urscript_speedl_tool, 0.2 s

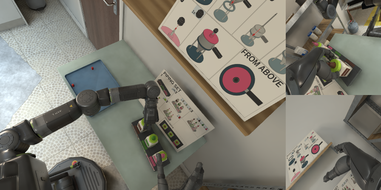R 170 514 43, 21 -11 97, 94 -26 -23, 96, tips 15 -12 123, 21 106 124, 4 106 125, -13 107 122, -28 104 102. L 133 917 284, 0 100 0, -9 0 100, 43, tips 14 -17 124, 24 -74 125, 6 -75 125, -10 -42 56, -22 -42 51. Base. Camera 1067, 11 89 44, 99 -13 0

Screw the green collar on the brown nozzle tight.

speedl(in_tool([-0.001, 0.003, -0.002, 0.00, 0.00, 0.00]), a=5) # right
rq_move(0) # right
set_thumb([0.000, 0.000, 0.000]) # right
set_index([0.000, 0.000, 0.000]) # right
set_middle([0.000, 0.000, 0.000]) # right
set_ring([0.000, 0.000, 0.000]) # right
set_little([0.000, 0.000, 0.000]) # right
speedl(in_tool([-0.002, 0.000, 0.002, 0.00, 0.01, -0.53]), a=5) # left
rq_move(133) # left
set_thumb([-0.001, 0.010, 0.001]) # left
set_index([0.000, -0.013, 0.001]) # left
set_middle([0.000, -0.006, 0.001]) # left
set_ring([0.000, 0.000, 0.000]) # left
set_little([0.000, 0.000, 0.000]) # left
set_base([0.000, 0.000, 0.00])
